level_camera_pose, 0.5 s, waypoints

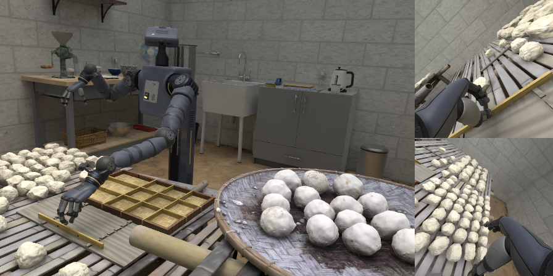R -738 302 1796, 0 100 0, -71 0 -71, 96, tips 15 -12 123, 21 106 124, 4 106 125, -13 107 122, -28 104 102. L -445 564 979, -15 96 -25, 49 29 82, 12, tips 15 -33 124, 23 -60 125, 7 -60 125, -10 -40 66, -21 -39 59. Base. Camera 623, 1 25 97, 100 -6 0
R316575699500600500429500429096t500500500i500500500m500500500r500500500l500500500 L389641495485596475549529582012t500500500i500500500m500500500r500500500l500500500 B500500500

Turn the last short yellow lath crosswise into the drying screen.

L389648494485596475549529582011t499500500r500500499
